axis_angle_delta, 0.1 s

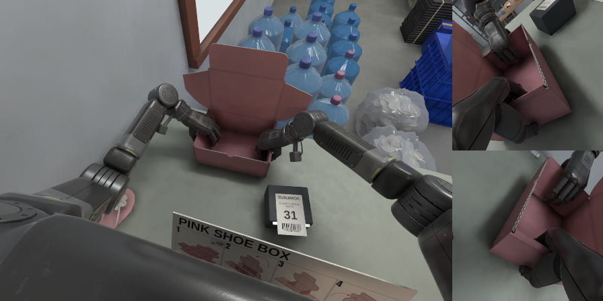R 483 -3 21, 1 -12 -99, 5 99 -12, 4, tips 16 37 123, 20 55 123, 5 58 123, -12 59 121, -27 64 109. L 472 228 35, 1 -6 -100, -16 99 -6, 35, tips 15 -23 124, 21 -72 125, 4 -74 125, -13 -75 122, -27 -72 110. Base. Head 17 56. Camera 59 21 667, 53 16 -83, 29 -96 0

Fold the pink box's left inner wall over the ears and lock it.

right position: -0.2 -0.1 -0.7; rotation: -0.78 0.59 -0.19 1.7; gripper: 0.0; thumb: 0.5 2.8 -1.3; index: 0.0 -1.5 -0.7; middle: 0.0 -0.4 -0.1; ring: 0.0 -0.4 -0.1; little: 0.0 0.0 0.0
left position: 0.1 0.2 -0.2; rotation: -0.07 0.06 1.00 0.2; gripper: 1.1; thumb: 0.1 -1.7 -0.5; index: -0.1 0.9 -0.2; middle: 0.0 0.5 -0.1; ring: 0.0 0.2 0.0; little: 0.0 0.1 0.0
